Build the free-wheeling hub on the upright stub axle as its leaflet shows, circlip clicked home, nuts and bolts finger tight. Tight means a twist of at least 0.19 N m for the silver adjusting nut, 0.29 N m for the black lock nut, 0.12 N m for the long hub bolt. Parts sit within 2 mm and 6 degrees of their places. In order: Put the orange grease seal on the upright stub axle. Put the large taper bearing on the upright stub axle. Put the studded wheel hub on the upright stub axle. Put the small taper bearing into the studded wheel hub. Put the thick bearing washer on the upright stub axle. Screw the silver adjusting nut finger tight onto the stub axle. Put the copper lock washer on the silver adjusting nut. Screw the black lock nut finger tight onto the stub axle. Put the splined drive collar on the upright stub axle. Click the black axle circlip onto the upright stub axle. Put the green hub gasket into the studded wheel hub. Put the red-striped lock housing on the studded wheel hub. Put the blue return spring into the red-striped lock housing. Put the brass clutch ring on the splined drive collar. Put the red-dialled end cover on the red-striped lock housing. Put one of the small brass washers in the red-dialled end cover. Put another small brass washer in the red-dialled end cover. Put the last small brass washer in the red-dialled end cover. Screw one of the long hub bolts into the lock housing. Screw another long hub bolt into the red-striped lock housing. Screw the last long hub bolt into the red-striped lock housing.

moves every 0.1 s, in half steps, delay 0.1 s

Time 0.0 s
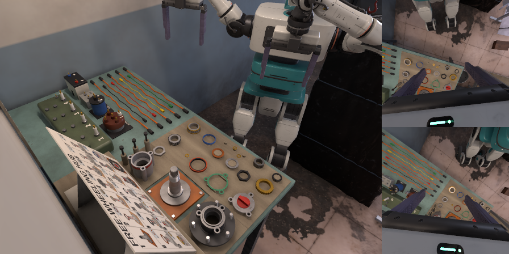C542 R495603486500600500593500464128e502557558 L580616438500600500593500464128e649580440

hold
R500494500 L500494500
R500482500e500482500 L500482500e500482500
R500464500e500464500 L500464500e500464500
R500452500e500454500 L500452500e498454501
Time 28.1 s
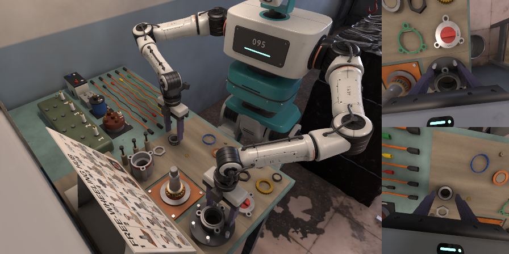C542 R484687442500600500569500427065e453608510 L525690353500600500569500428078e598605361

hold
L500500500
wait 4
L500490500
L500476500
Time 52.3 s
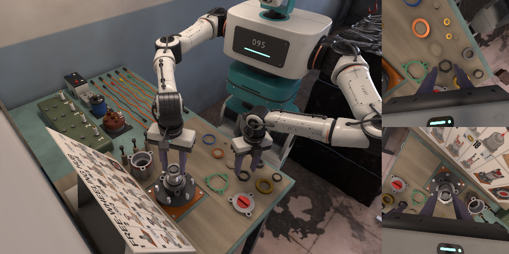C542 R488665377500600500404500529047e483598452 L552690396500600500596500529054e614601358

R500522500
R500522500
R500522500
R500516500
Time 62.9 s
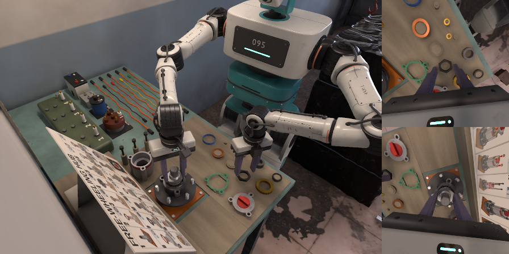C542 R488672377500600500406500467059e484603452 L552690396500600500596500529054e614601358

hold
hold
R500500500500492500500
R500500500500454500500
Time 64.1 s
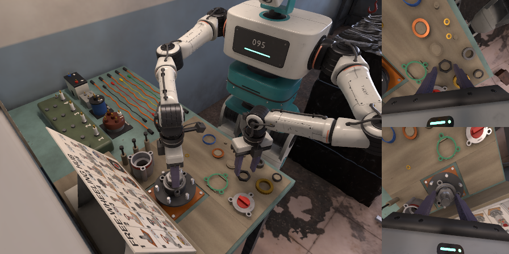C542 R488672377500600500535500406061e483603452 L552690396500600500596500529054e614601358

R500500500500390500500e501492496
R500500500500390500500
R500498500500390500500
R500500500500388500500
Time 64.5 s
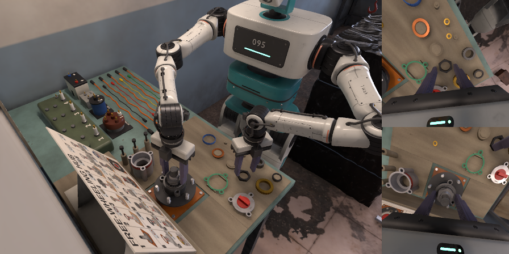C542 R488672377500600500593500463061e483602452 L552690396500600500596500529054e614601358

R500500500500388500500
R500500500501390502500e501494497
R500500500501390502500
R500500500500390500500
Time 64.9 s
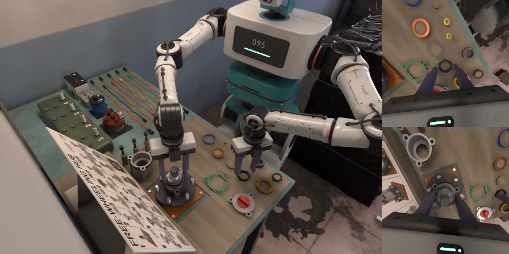C542 R488672377499600500590500544061e483601452 L552690396500600500596500529054e614601358

R500502500500390500500
R500500500500390500500e499494503
R500500500500390500500
R500500500500390500500
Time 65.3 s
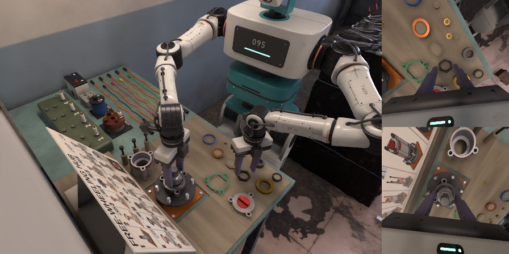C542 R488672377500600500528500596061e483601452 L552689396500600500596500529054e614601358

R500502500500390500500
R500500500500390500500e499494498
R500500500500392500500
R500498500500410500500
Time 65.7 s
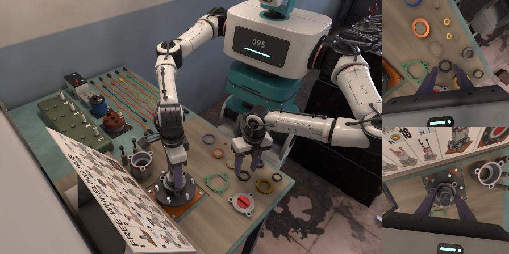C542 R488672377500600500448500585061e483601452 L552690396500600500596500529054e614601358

R500498500500434500500
R500500500500464500500
R500500500500488500500
hold
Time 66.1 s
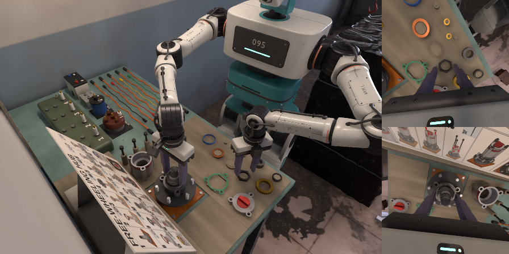C542 R488672377500600500424500565061e483601452 L552690396500600500596500529054e614601358

R500500500500500500478
hold
hold
hold
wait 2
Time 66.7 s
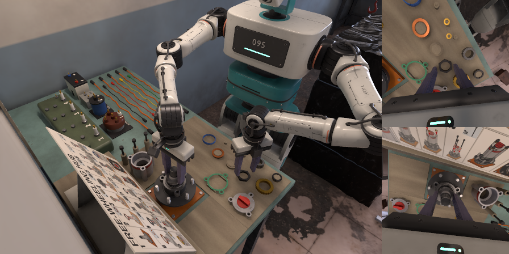C542 R488672377500600500424500565047e483601452 L552690396500600500596500529054e614601358

hold
R500500500500500500491
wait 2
R500500500500546500500
R500500500500590500500e500498500
R500500500500606500500
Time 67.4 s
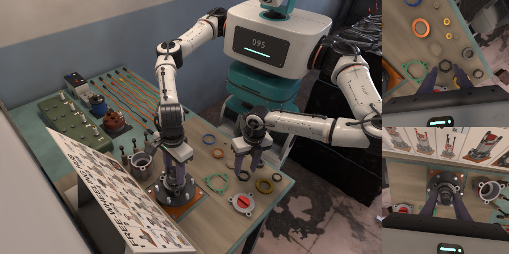C542 R488672377500600500449500586047e483601452 L552689396500600500596500529054e614601358

R498500501500606500500
R498500501500606500500
R498500501500606500500e499500503
R498500501500608500500
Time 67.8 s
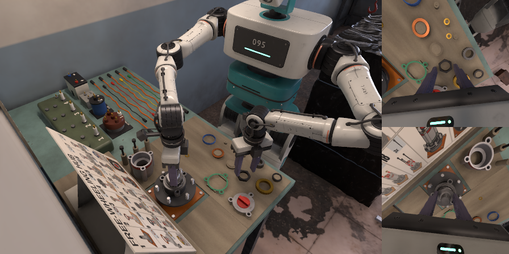C542 R488672377500600500526500597047e483601452 L552690396500600500596500529054e614601358

R499500503500608500500
R499500503500606500500e498500501
R499500503500606500500
R499500503500608500500
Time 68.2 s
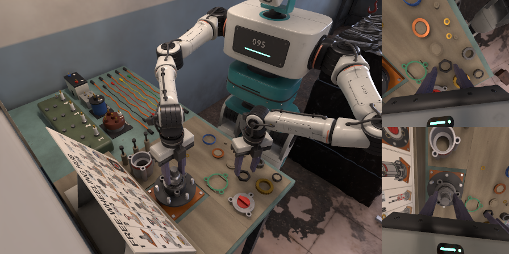C542 R488672377500600500588500548047e483602452 L552690396500600500596500529054e614601358

R499500503500608500500e498500501
R501500504500606500500
R501500504500606500500
R501500504500606500500e497498499
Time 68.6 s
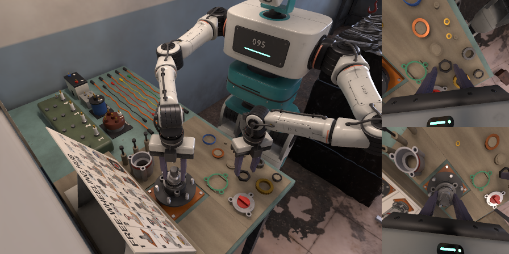C542 R488672377500600500595500470047e483602452 L552690396500600500596500529054e614601358

R501500504500606500500
R501500504500608500500
R503500503502608499500
R503500503500606500500
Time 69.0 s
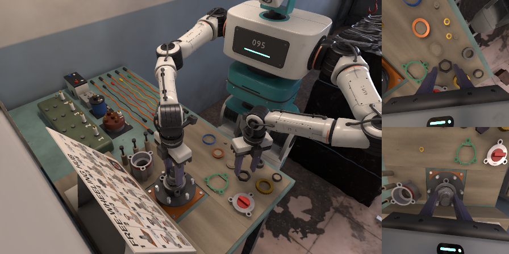C542 R488672377500600500544500410047e483603452 L552690396500600500596500529054e614601358

R503500503500606500500e498496501
R503500501499606498500
R503500501499606498500
R503500501499606498500
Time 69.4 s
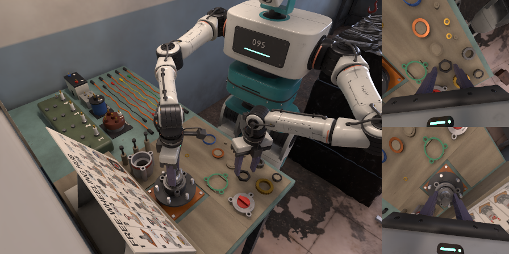C542 R488672377500600500466500406047e483603452 L552690396500600500596500529054e614601358

R503500501499606498500
R503500501499608498500e498502501
R502500499500600500514
R502500499500562500500
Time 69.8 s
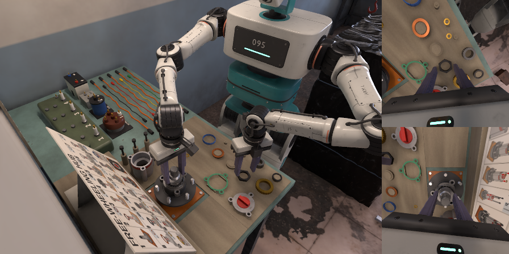C542 R488672377500600501409500458047e484603452 L552690396500600500596500529054e614601358

hold
hold
R502500499499500498500
hold
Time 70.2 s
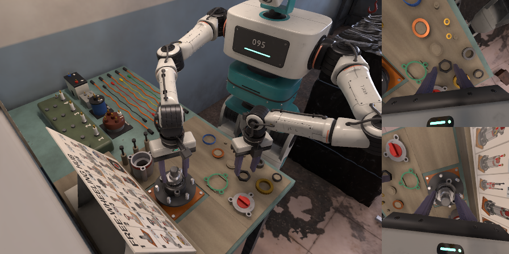C542 R488672377500600500406500467061e484604452 L552690396500600500596500529054e614601358

R498500501500492500500
R498500501500454500500
R500500500500412500500
R500500500500394500500e499494503
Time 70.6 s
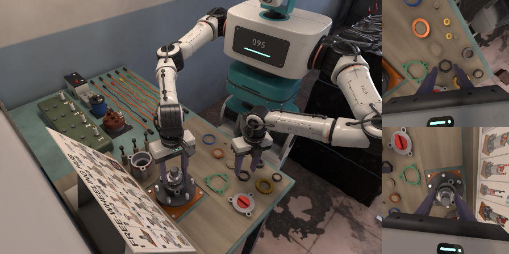C542 R488672377500600500422500437061e484604452 L552690396500600500596500529054e614601358

R500500500500390500500
R500500500500390500500
R500502500500390500500e498492501
R500500500500388500500
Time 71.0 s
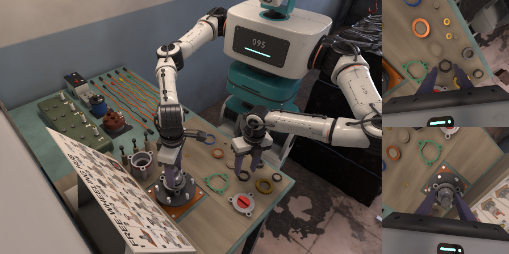C542 R488673377500600500494500400061e483603452 L552690396500600500596500529054e614601358

R500498500500390500500
R500500500500390500500
R500500500500390500500
R500500500500390500500
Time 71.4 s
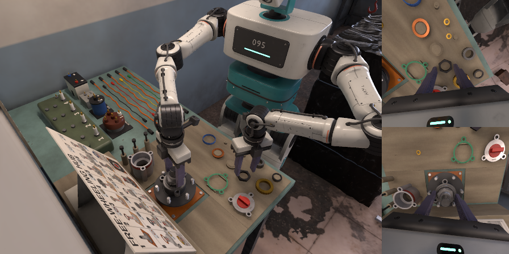C542 R488673377500600500570500428061e483603452 L552690396500600500596500529054e614601358

R500500500500390500500e501490496
R500500500500390500500
R499498498500388500500
R500502500500388500500
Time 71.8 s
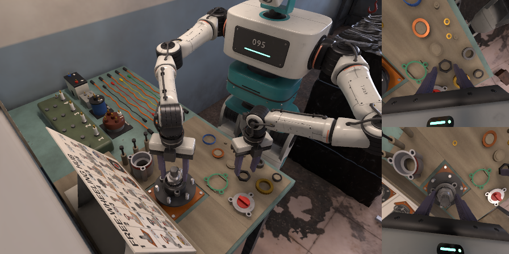C542 R488672377500600500600500504061e483602452 L552690396500600500596500529054e614601358

R500500500500390500500
R500500500500390500500
R500500500500390500500e500492500
R500500500501390502500
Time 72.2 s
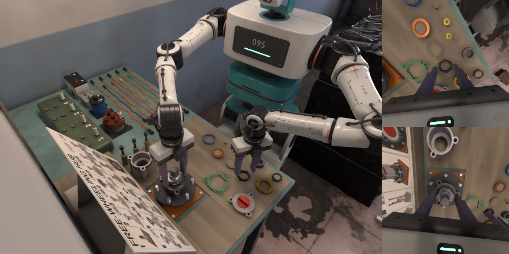C542 R488673377500600500564500577061e483601452 L552690396500600500596500529054e614601358

R500498500498398501500
R500500500500434500500
R498502501500474500500
R502500499500494500500
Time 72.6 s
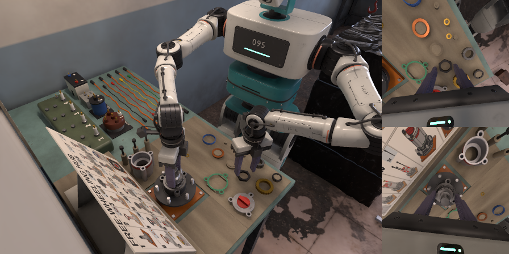C542 R488673377500600500519500598061e483601452 L552690396500600500596500529054e614601358

R500500500
R500500500500500500478
hold
hold
hold
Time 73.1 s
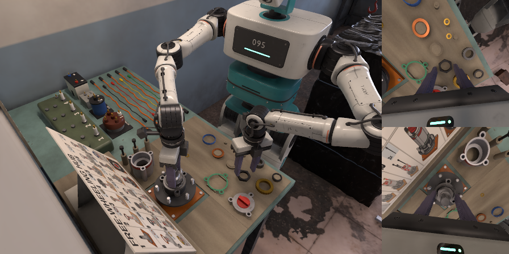C542 R488673377500600500518500598048e483601452 L552690396500600500596500529054e614601358

hold
hold
R501500502500508500491
R501500502500546500500
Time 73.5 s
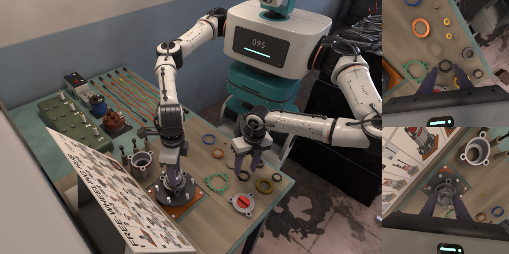C542 R488673377500600500520500598047e483601452 L552690396500600500596500529054e614601358

R501500502500586500500e499496498
R501500502500606500500
R501500502500610500500
R501500502500610500500
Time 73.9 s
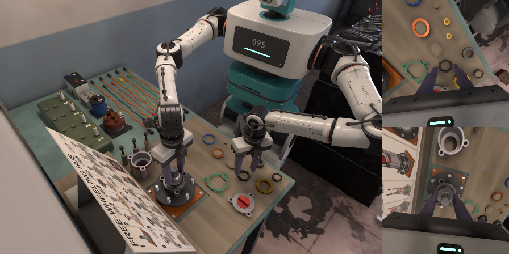C542 R488673377500600500580500560047e483601452 L552690396500600500596500529054e614601358

R501500502500610500500
R501500502500610500500e500500500
R501500502500610500500
R501500502500610500500
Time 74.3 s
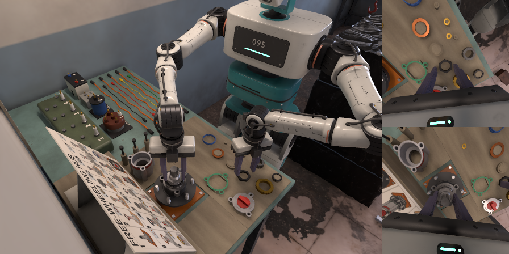C542 R488673377500600500599500483047e483602452 L552690396500600500596500529054e614601358

R501500502500610500500e499502503
R501500502500610500500
R501500502500606500500
R501500502500582500500e498496501
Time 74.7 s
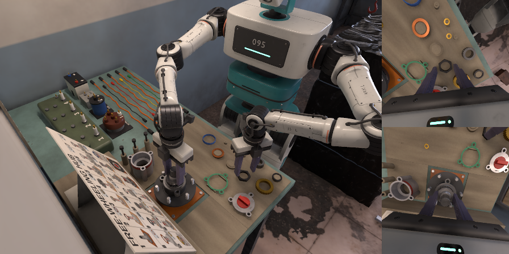C542 R488673377500600500556500417047e484603452 L552690396500600500596500529054e614601358

R503500501500556500500
R503500501500546500500
R503500501500544500500
R503500501500544500500
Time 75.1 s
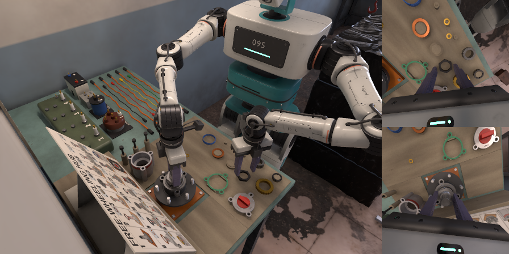C542 R488673377500600500522500403047e483602452 L552690396500600500596500529054e614601358

R503500501500542500500
R500500500499532498500
hold
hold
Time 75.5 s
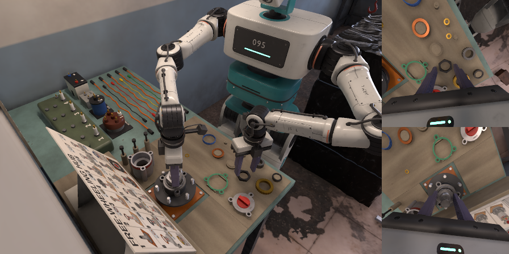C542 R489673377500600500505500400051e483603452 L552690396500600500596500529054e614601358

R494500500500506500510 L509486497
L521470493
R494500500501506502500 L534456488
L544452487e554468498
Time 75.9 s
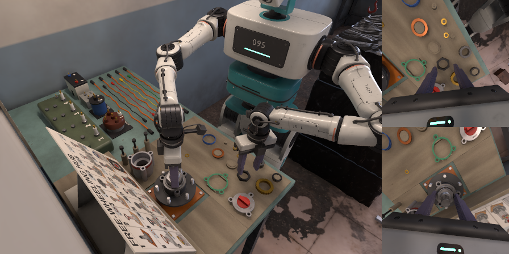C542 R488673377500600500504500400061e483603452 L557684395500600500596500529054e620598357

L546460486e555470500
R502496499 L542470488
R500484500 L531484492
R500464500 L519494494
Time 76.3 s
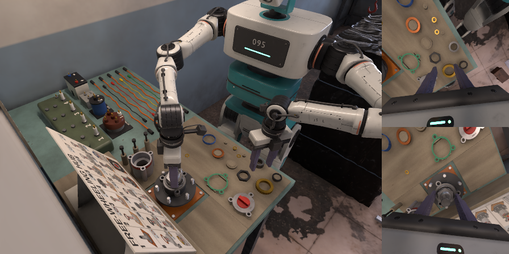C542 R488671377500600500503500400061e483602452 L565677392499600500596501529054e631594358

R500442500 L509500497
R503428503500498500500
R520434521500490500500
R538454544500478500500
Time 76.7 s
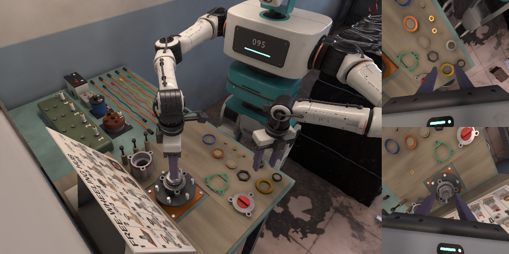C542 R490658379500600500506500400061e481596454 L567677392500600500596500529054e632594358

R555484562502470499500e457494540
R565510573502468499500e460506539
R571528577502466499500e466520537
R571536577501464497500e471522533
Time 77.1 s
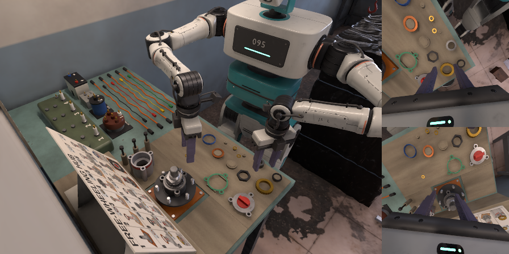C542 R503658394499600499529499404061e472597462 L566677392500600500596500529054e632593358

R568544576502464499500
R567548572502466499500
R566554570504466499500
R563560567503466497500
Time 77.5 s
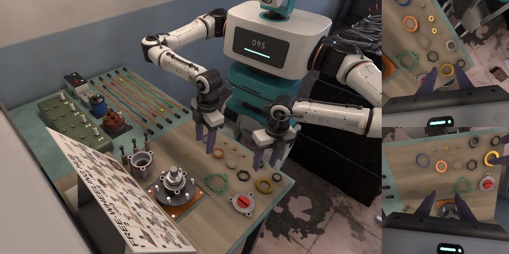C542 R517668410499600499553500415061e469603467 L567677392500600500596500529054e632594358

R557566563501468497500
R551568557502472499500
R538566542502484499500
R526558527
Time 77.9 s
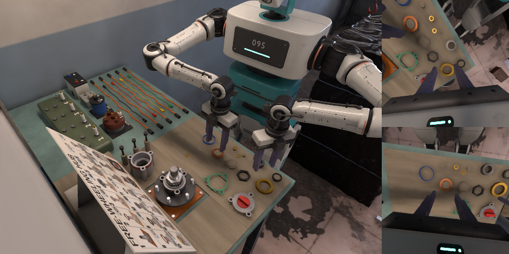C542 R528682421500600500569500427061e469612468 L567677392500600500596500529054e632594358

R513544514
R506528506e503508501
R503514501500500500500
hold
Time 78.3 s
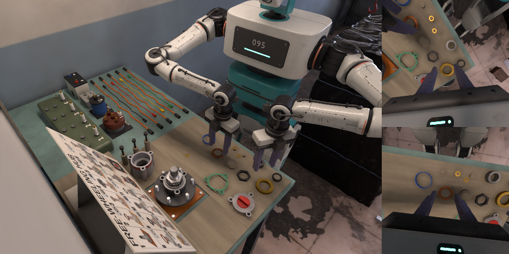C542 R530689424500600500569500427061e470615468 L566677392500600500596500529054e632594358

hold
hold
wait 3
R498514501
R498528501
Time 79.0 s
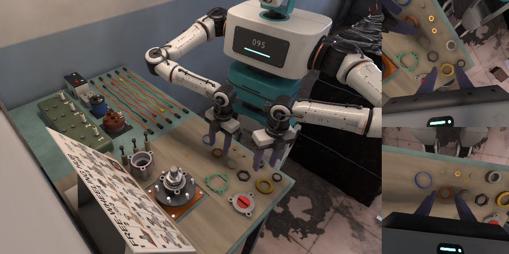C542 R530690423500600500569500427061e470615469 L566677392500600500596500529054e632594358

R500530500
R502520499
R500510500
hold
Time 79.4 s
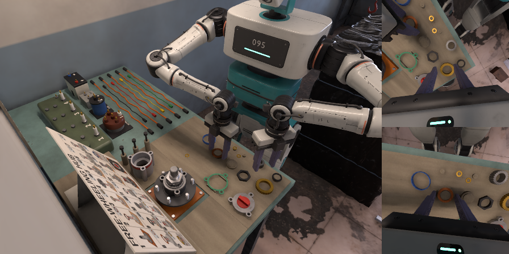C542 R530695423500600500569500427061e471618469 L566677392500600500596500529054e632594358

R500500500
R500500500500500500480
hold
R500500500
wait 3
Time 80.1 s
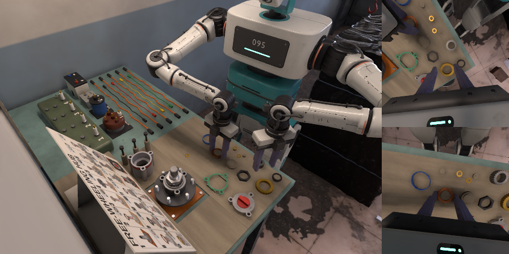C542 R530695423500600500569500427051e471618469 L566677392500600500596500529054e632594358

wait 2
R500488500
R499476498
R493460492
R484446484 L498500501
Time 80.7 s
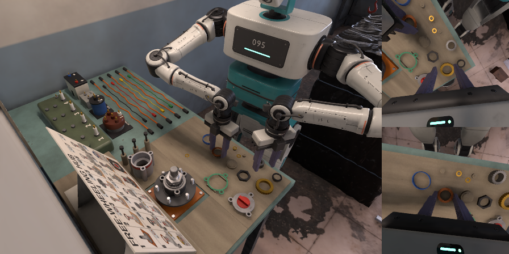C542 R529691423500600500569500427051e470615469 L566677392500600500596500529054e632594358

R468434467 L487506505
R453430448 L472514510
R443432439 L456528513
R440436434e502456487 L448540514
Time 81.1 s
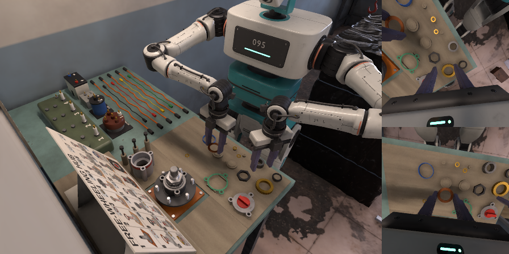C542 R522677414500600500569500427051e469607468 L562679393500600500596500529054e625596357

R438440430e504454486 L454542514
R438444430 L466538512
R436448429 L479528507
R433452428 L489520504
